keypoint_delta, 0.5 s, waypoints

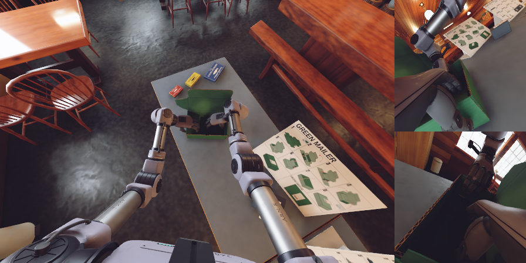R 114 795 339, -1 100 -6, -99 -1 12, 61, tips 15 9 124, 24 84 125, 5 85 125, -14 85 121, -36 85 109. L -40 757 307, 25 97 -1, -97 25 -5, 63, tips 15 -8 124, 24 -84 125, 5 -87 125, -14 -85 122, -36 -84 109. Base. Head 8 68. Camera 1613, 0 93 37, 100 0 0

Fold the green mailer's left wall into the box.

R500509497511497496502501498t500500500m500500503r500500500l500500500 L514515494467494518457522508t500492500i500500500m500499500r500504500l502509500 B500500500 E499500
